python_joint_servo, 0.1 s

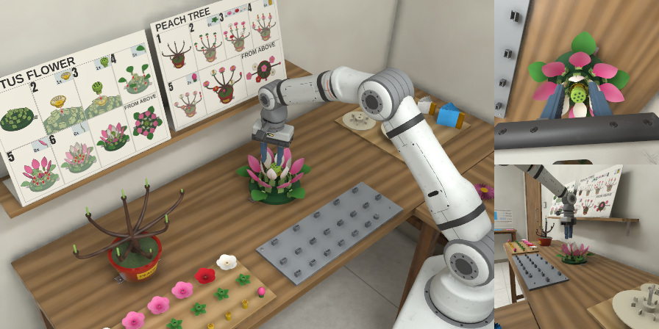R joints 16 43 78 0 59 -117, 672 -178 138, 0 -1 -100, 98 19 0, 36. Torso joints 453. Camera 59 990 1188, 40 -67 -63, -86 -52 1
arm.servo_j([0.281, 0.750, 1.365, -0.007, 1.023, -2.040])
arm.gripper.move(0.036)
torso.move(0.453)

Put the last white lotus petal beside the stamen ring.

arm.servo_j([0.279, 0.691, 1.451, -0.007, 0.994, -2.038])
arm.gripper.move(0.076)
